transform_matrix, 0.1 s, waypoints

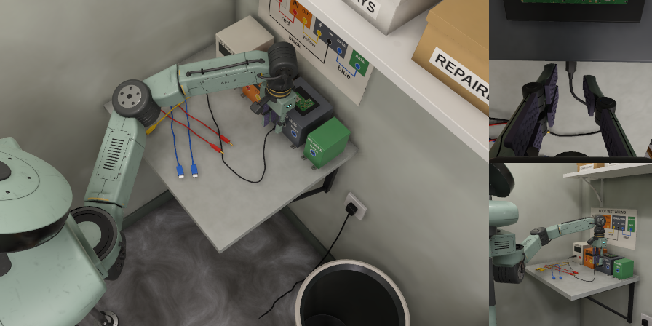R 797 71 79, 0 0 -100, 3 -100 0, 28. Base. Camera 234 -485 1196, 32 39 -86, 80 -60 3
matrix: 0.999 0.033 -0.004 0.797 0.033 -0.999 -0.001 0.071 -0.004 0.001 -1.000 0.079; gripper: 0.028
base: 0.000 0.000 0.000

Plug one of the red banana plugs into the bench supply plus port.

matrix: 1.000 0.027 0.000 0.777 0.027 -1.000 0.001 0.072 0.000 -0.001 -1.000 0.095
